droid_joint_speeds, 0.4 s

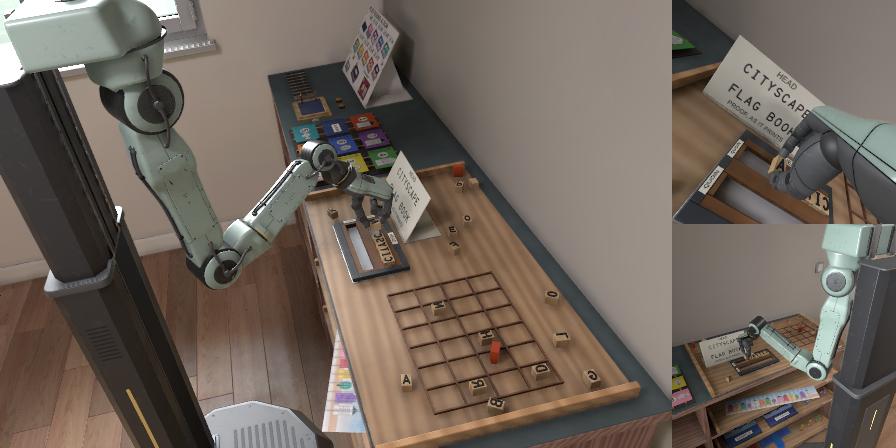R joints -29 0 118 -17 -85 25, 514 193 907, 0 0 -100, 100 1 0, 13, tips 20 32 148, 21 74 150, 9 54 76, -13 51 68. Torso joints 704. Base. Camera 280 -1024 1802, 9 81 -58, 98 -19 -12

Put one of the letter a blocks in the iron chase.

[-0.01, -0.03, -0.10, -0.03, 0.10, 0.08, 1.00, 0.002, 0.001, 0.001, -0.001, 0.000, 0.002, 0.000, 0.000, 0.000, 0.000, 0.000, 0.000, 0.000, 0.000, 0.000, 0.000]
